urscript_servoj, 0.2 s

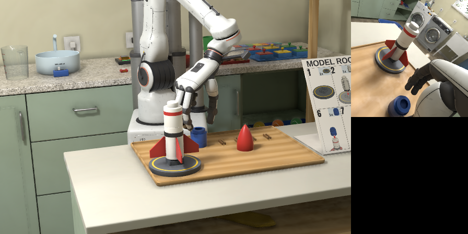R joints -38 -3 122 -63 81 87, 471 149 87, 0 1 -100, 57 -82 -1, 64, tips 21 24 177, 33 109 178, 9 109 178, -14 57 94, -30 55 85. Torso joints 368. Base. Camera 2207 110 602, -96 -2 -28, -1 100 -3
servoj([-0.6549, -0.0537, 2.1290, -1.0977, 1.4072, 1.5256])
rq_move(135)
set_thumb([0.021, 0.024, 0.177])
set_index([0.033, 0.109, 0.178])
set_middle([0.009, 0.109, 0.178])
set_ring([-0.014, 0.057, 0.094])
set_little([-0.030, 0.055, 0.085])
set_torso([0.368])
set_base([0.000, 0.000, 0.0000])

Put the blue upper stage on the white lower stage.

servoj([-0.6547, -0.0509, 2.1360, -1.0973, 1.3976, 1.5360])
set_ring([-0.014, 0.057, 0.093])
set_little([-0.030, 0.055, 0.084])
